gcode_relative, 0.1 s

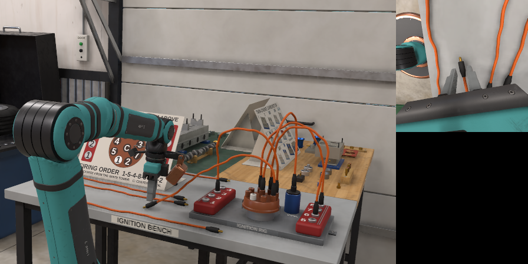R 431 68 46, -3 7 -100, 94 33 0, 24. Base. Camera -795 -722 539, 87 45 -18, 46 -88 5

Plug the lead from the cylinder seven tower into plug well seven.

G91 G1 X0.1 Y0.5 Z-3.1
